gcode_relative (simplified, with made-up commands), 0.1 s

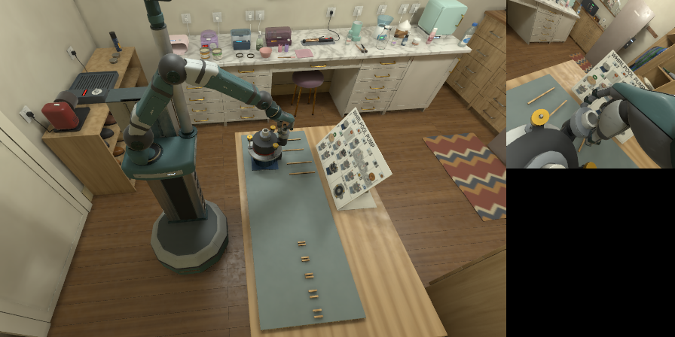R -15 630 1096, 0 0 -100, -10 100 0, 20, tips -5 23 125, 35 72 125, 6 45 69. Base. Camera 852 393 1921, -62 6 -78, 11 99 0

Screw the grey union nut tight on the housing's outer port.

G91 G1 X0.0 Y0.0 Z0.0 A0.0 B0.0 C0.0 S7.3
M100 (thumb) 2.2 -1.3 -0.8
M100 (index) -1.4 0.1 0.1
